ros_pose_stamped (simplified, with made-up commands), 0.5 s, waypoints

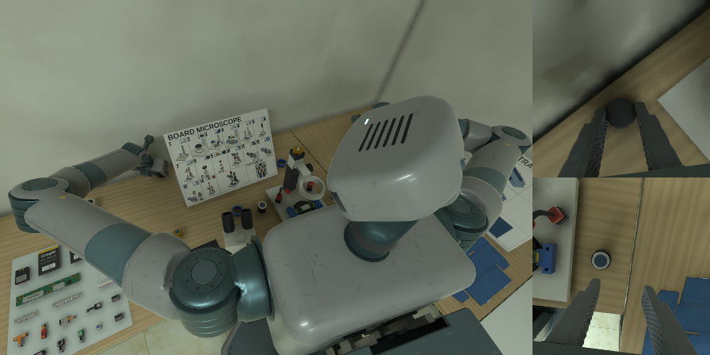R 458 -357 172, 0 0 -100, 17 -98 0, 53. L 747 382 23, 43 -15 -89, -33 -94 0, 36. Base. Camera -62 220 909, 59 -24 -77, -29 -95 8
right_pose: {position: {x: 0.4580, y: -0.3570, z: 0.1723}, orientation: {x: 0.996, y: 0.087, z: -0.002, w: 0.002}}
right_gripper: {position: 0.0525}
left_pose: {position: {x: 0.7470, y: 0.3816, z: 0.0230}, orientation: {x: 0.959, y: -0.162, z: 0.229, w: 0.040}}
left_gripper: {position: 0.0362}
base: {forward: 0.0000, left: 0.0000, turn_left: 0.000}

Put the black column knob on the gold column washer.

right_pose: {position: {x: 0.4578, y: -0.3569, z: 0.1724}, orientation: {x: 0.996, y: 0.087, z: -0.002, w: 0.002}}
left_pose: {position: {x: 0.6869, y: 0.4030, z: 0.0280}, orientation: {x: 0.959, y: -0.162, z: 0.230, w: 0.040}}
left_gripper: {position: 0.0003}
